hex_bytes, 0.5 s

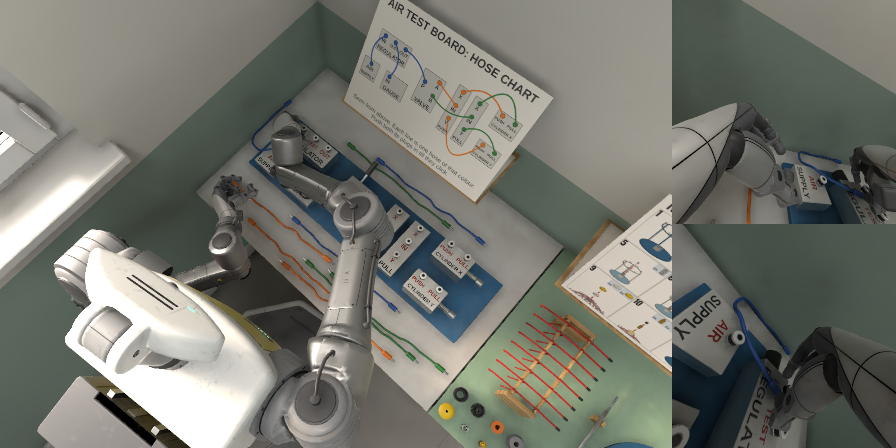R -199 1240 681, 38 88 28, -60 0 80, 11, tips 17 32 122, 18 72 124, 6 47 80, -11 43 71. L -338 1191 514, 48 48 73, 84 0 -55, 11, tips 17 -31 122, 18 -71 124, 7 -47 80, -11 -44 71. Base. Camera 2036, -7 95 31, 100 7 0

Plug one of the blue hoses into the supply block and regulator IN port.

84C80A891800800800E668008008007F87F3802800800800800800800800800800800800800E46800800800800800800800800800800800800800800800
